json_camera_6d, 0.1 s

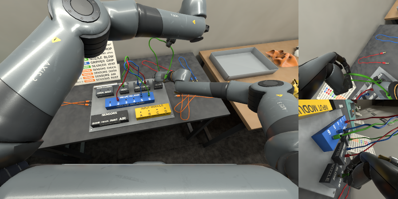R 67 -138 822, -6 -11 99, -99 -9 -7, 6, tips 17 34 123, 24 57 125, 6 57 125, -13 51 121. L 87 -280 597, -34 53 78, 9 84 -53, 0, tips 18 -37 108, 24 -53 109, 6 -45 63, -14 -43 57. Base. Head 0 57. Camera 714, 0 -54 -84
{"right": {"position": [0.067, -0.138, 0.822], "rotation": [-0.094, 0.990, 0.101, -0.994, -0.088, -0.065], "gripper": 0.006, "thumb": [0.017, 0.034, 0.123], "index": [0.024, 0.057, 0.125], "middle": [0.006, 0.057, 0.125], "ring": [-0.013, 0.051, 0.121]}, "left": {"position": [0.087, -0.280, 0.597], "rotation": [0.936, 0.112, 0.334, 0.090, 0.841, -0.533], "gripper": 0.000, "thumb": [0.018, -0.037, 0.108], "index": [0.024, -0.053, 0.109], "middle": [0.006, -0.045, 0.063], "ring": [-0.014, -0.043, 0.057]}, "base": [0.000, 0.000, 0.000], "head": [-0.001, 0.999]}

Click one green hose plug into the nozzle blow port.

{"right": {"position": [0.066, -0.138, 0.825], "rotation": [-0.094, 0.991, 0.100, -0.994, -0.087, -0.065], "gripper": 0.000, "thumb": [0.021, 0.059, 0.114], "index": [0.023, 0.040, 0.118], "middle": [0.006, 0.047, 0.120], "ring": [-0.013, 0.051, 0.121]}, "left": {"position": [0.087, -0.280, 0.597], "rotation": [0.936, 0.112, 0.334, 0.090, 0.841, -0.533], "gripper": 0.000, "thumb": [0.018, -0.044, 0.105], "index": [0.024, -0.046, 0.106], "middle": [0.006, -0.045, 0.063], "ring": [-0.013, -0.042, 0.056]}, "base": [0.000, 0.000, 0.000], "head": [0.000, 0.999]}
